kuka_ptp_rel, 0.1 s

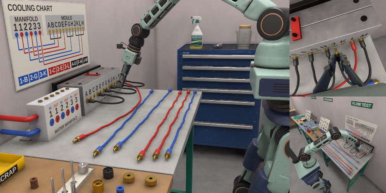R joints 28 55 11 78 -1 25 -21, 700 -211 74, 41 -1 -91, -1 -100 1, 16. Torso joints 433. Base. Camera 185 1081 398, 28 -92 -28, -96 -28 -3

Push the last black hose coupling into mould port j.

PTP_REL {A1 -0.14, A2 0.25, A3 -0.05, A4 -0.59, A5 0.00, A6 0.31, A7 0.08}
GRIP(0.0)
